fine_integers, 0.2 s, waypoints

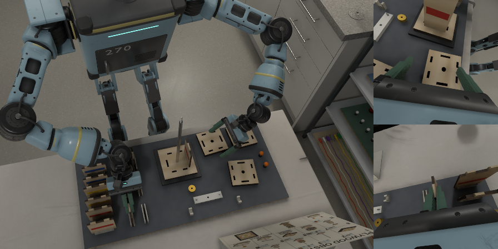R 595 -178 113, 67 -8 -73, -12 -99 0, 6. L 442 233 64, -3 -70 -71, -100 4 0, 110. Base. Camera 984 -207 1250, -47 25 -84, 38 92 7
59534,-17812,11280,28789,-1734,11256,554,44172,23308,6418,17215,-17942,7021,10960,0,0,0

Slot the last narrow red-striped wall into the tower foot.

59531,-17813,12592,28790,-1734,11259,0,44173,23303,6423,17214,-17944,7022,11000,-4,-3,-1
